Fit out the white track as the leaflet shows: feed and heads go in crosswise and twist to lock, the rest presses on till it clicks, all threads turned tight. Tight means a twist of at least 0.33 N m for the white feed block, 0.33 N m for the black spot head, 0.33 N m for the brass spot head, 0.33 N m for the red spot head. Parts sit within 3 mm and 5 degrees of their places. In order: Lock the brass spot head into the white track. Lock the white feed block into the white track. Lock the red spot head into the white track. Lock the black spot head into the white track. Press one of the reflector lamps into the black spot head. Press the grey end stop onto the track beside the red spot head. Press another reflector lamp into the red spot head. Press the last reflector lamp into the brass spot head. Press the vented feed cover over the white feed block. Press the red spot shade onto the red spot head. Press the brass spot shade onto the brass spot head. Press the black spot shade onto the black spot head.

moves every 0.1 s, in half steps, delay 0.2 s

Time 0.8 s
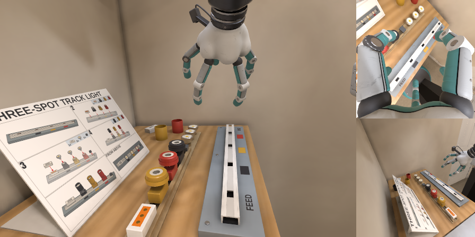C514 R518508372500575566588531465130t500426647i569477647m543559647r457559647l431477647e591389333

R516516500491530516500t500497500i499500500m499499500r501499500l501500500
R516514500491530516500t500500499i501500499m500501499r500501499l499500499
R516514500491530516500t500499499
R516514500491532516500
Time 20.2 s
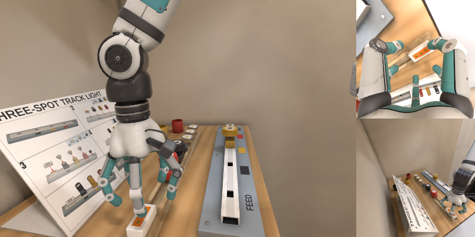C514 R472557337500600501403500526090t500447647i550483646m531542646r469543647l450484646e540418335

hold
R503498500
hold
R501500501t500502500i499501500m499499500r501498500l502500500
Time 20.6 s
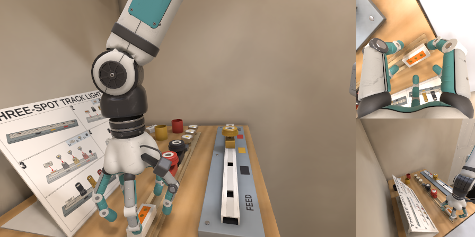C514 R471561335500600501403500526090t500447647i550483646m531542646r469543647l450484646e537421334

R501512501t500503500i496502500m497496500r502496500l504501500
R501526501t500509498i487504498m492489498r508489497l513504498
R501532501t500501500i498500500m499499500r501498500l502501500
R501528501499500501500i502499500m501503500r498502500l498499500
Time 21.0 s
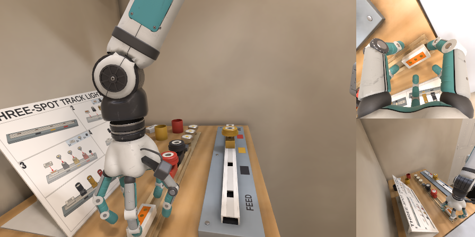C514 R471564335500600501403500526085t500449647i548485646m530540646r471541647l452484646e537422334

R501516501t500496501i506498501l494498501
hold
hold
R503498500
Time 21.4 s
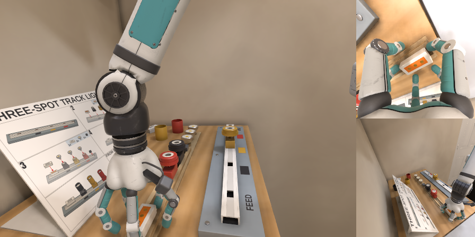C514 R470569335500600500403500526084t500450647i548484646m529541646r471540646l453485646e534426334

Rt500502500i499501500m500499500r501499500l502501500
Rt500505500i495502500m497496500r503496500l505502500
Rt500509500i492503500m495493500r505493500l508503500
Rt500511500i489503500m494491500r507491500l510503500
Rt500511500i489503500m494491500r507491500l511503500
Rt500511500i501499500m494491500r507491500l500499500
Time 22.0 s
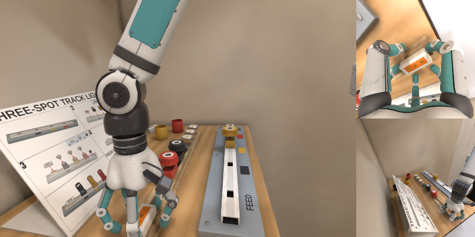C514 R470569335499600500403500526074t500456647i544486647m526537646r473536646l457486647e534426334

Rt500511500m493491500r507491500l499499499
Rt500511500i501499499m493491500r507490500
Rt500511500m493491500r507490500
Rt500511500m493490500r507490500
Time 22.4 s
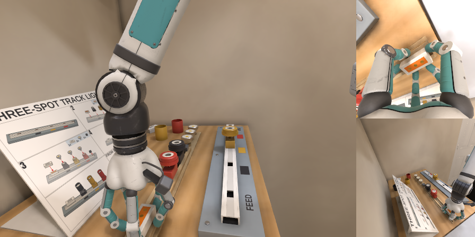C514 R470569335500600500403500526048t500469647i544486647m519527646r481526647l457486647e534426334

Rt500506500m494492500r500499500
Rt500515491i478507493m489484489r512483488l521507493
Rt500529479i458513479m478469471r523468469l541513480
Rt500538468i448517465m473461453r529460453l552517465
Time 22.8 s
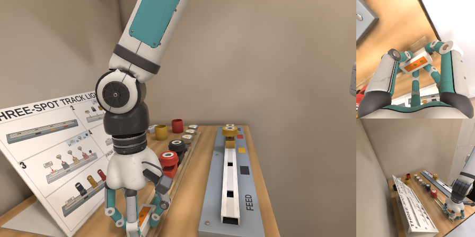C514 R470569335499600500403499526034t500476649i544486647m514521648r485521648l457486646e534426334

R501494501i449516466m475462457r527461457l550516466
R506474502m481463463r521462462l550515467
R510456504500496500500t500536471m484462465r516461464l550514467
R519454506500482500500m485462465
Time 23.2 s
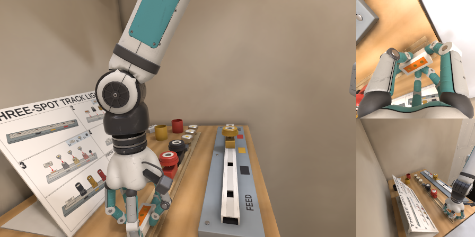C514 R470568335500600500403500526026t500477646i541488645m506519643r494519643l460488645e534426334

R529464507500468500500m486461465r515460464
R533472508500464500500
R535478509500464500500m487461466r514460465l550514466
R536482511500464500500
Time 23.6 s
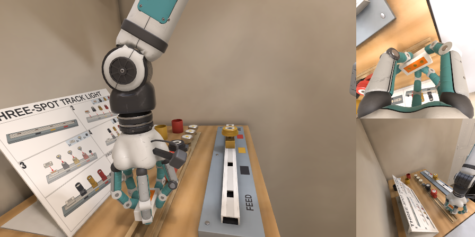C514 R475560336499600500400499509026t500477646i541488645m506519643r494519643l460488645e539419335

R538484512500464500500i449515466m488461467r512460466l550515466
R538486512500462497500
R539488510501462499500m490460467r511459467
R539490510500464500500
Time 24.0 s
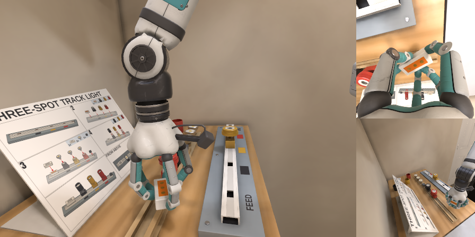C514 R482556338499600500402499481026t500477646i541488645m506519643r494519643l460488645e545413336

R539492510500464500500t500537470i449516465m491460467r510459467l550515465
R540492512500464500500m491460468r509459467
R540492512500464500500
R540494512500464500500i449517465m492460468r507458467
